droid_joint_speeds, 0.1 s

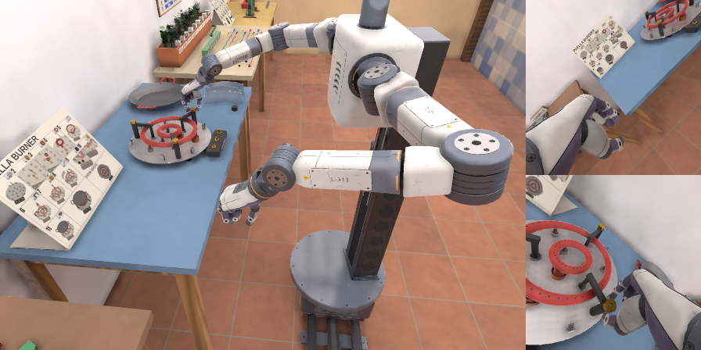R joints 66 56 -81 79 54 -47 44, 660 -388 113, 0 0 -100, 99 -14 0, 16, tips 16 25 124, 16 67 125, 6 45 69, -10 42 61, -22 41 55. L joints 65 101 -78 122 85 -40 4, 420 410 223, 0 -1 -100, -94 34 0, 25, tips 15 -27 124, 24 -67 126, 7 -67 126, -10 -40 66, -21 -40 60. Torso joints 767. Base. Camera 380 981 819, -2 -78 -63, -100 3 -1

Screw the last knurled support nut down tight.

[0.00, 0.00, 0.00, 0.00, 0.00, 0.00, 0.00, 0.87, -0.055, 0.030, 0.000, 0.046, -0.025, 0.000, 0.000, 0.000, 0.000, 0.000, 0.000, 0.000, 0.000, 0.000, 0.000, 0.00, 0.00, 0.00, 0.00, 0.00, 0.00, 0.00, 0.74, 0.000, 0.000, 0.000, 0.000, 0.000, 0.000, 0.000, 0.000, 0.000, 0.000, 0.000, 0.000, 0.000, 0.000, 0.000, 0.000, 0.000, 0.000, 0.00]
